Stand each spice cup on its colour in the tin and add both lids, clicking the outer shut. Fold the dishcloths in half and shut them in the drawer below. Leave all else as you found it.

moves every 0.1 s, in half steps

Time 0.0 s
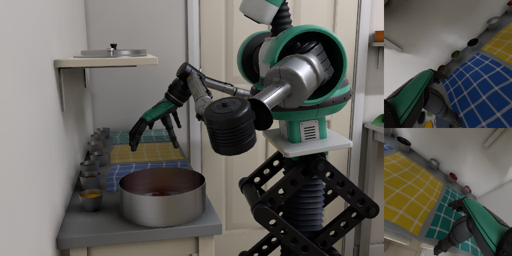C512 R470583651501600500400501494096t515488623i521606624m504606625r487607622l472604602e574557662 L472570526500600501600500506096t515512623i521394624m504394625r487393622l472396602e518541446

hold
E507490
E523464
E545432
E562405
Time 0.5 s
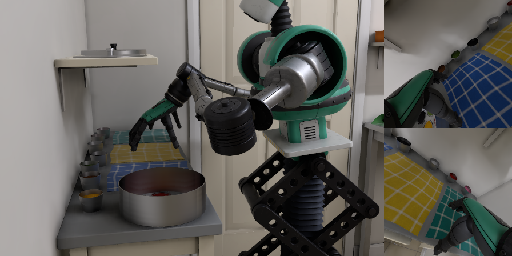C512 R470583651501600500400501494096t515488623i521606624m504606625r487607622l472604602e574557662 L472570526500600501600500506096t515512623i521394624m504394625r487393622l472396602e518541446

E568397
E559410
E539441
hold
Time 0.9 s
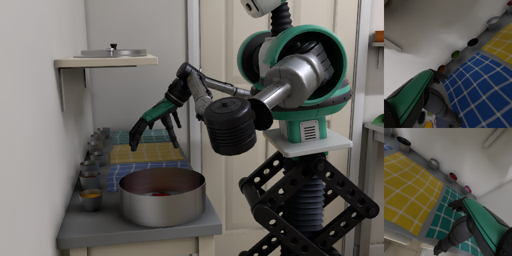C512 R470583651501600500400501494096t515488623i521606624m504606625r487607622l472604602e574557662 L472570526500600501600500506096t515512623i521394624m504394625r487393622l472396602e518541446

hold
hold
hold
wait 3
Li499500500m500507500r500502500
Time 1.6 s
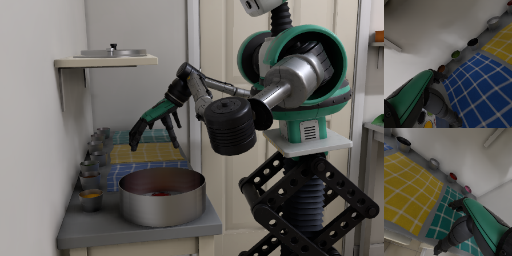C512 R470583651501600500400501494096t515488623i521606624m504606625r487607622l472604602e574557662 L472570526500600501600500506096t515512623i521394624m504394625r487393622l472396602e518541446

Li497500500m500533494r500520501l501508504
Li495500500m501555473r501552487l503537506
Li495500500m502551457r502562457l507561486
Lm502527461r502541447l506553460
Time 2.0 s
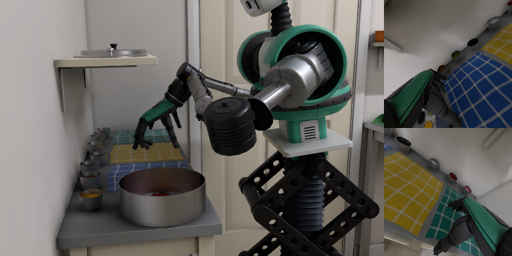C512 R470583651501600500400501494096t515488623i521606624m504606625r487607622l472604602e574557662 L472570526500600501600500506075t515512623i516395624m505448600r488446607l474435607e518541446

Ll505526456
Lm500503492r501501487l501504474
Lm500501494r500500498l500500492
Lm500500496r500500498
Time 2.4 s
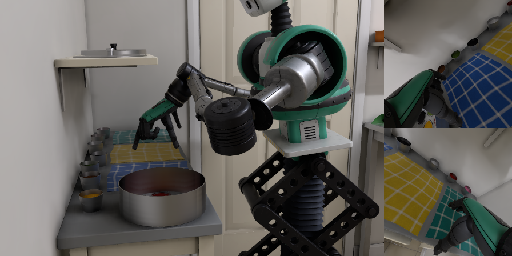C512 R470583651501600500400501494096t515488623i521606624m504606625r487607622l472604602e574557662 L472570526500600501600500506071t515512623i515395624m506457577r490460569l479461564e518541446

Lr500500498l500500498 E502504
Lr500500498 E510523
Lr500500498l500500498 E523552
Ll500500498 E534577
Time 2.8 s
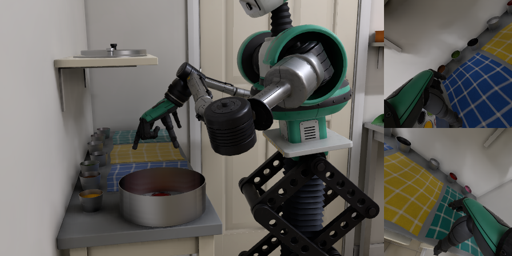C512 R470583651501600500400501494096t515488623i521606624m504606625r487607622l472604602e574557662 L472570526500600501600500506072t515512623i515395624m506456575r490460567l479461562e518541446

E537585
E529568
hold
hold
